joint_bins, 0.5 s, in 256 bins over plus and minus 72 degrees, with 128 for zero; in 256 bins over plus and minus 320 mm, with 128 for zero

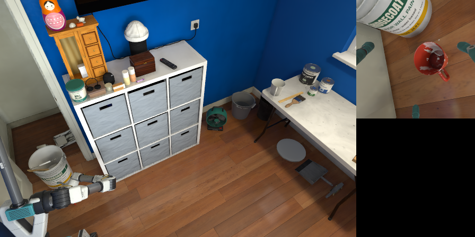R joints 65 44 -74 101 -146 38 17, 606 -17 281, 41 44 -80, -54 -59 -60, 174, tips 0 -93 199, 81 47 199, -81 47 199. Torso joints 18. Base. Camera -619 -720 2292, 65 -17 -74, -26 -97 0

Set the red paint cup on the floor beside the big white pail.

done
